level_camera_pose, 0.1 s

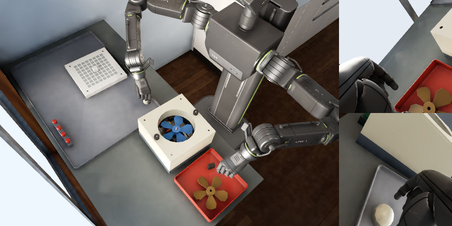R -59 1098 764, 0 100 1, 39 0 -92, 35, tips 13 6 105, 12 72 106, 5 36 62, -8 34 56, -18 33 50. L 245 932 350, 0 100 0, 88 0 47, 24, tips 12 -14 104, 12 -65 105, 6 -37 62, -8 -34 55, -18 -33 50. Base. Camera 1138, 4 85 52, 100 -5 0
R485775441500600501539500408035t500500500i500500500m500500500r500500500l500500500 L561733338500600500588500547024t500500500i500500500m500500500r500500500l500500500 B500500500

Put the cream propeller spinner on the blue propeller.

R485777441500600501539500408033t500502500i500499500r500501499 L561733338500600500588500547025i500499500
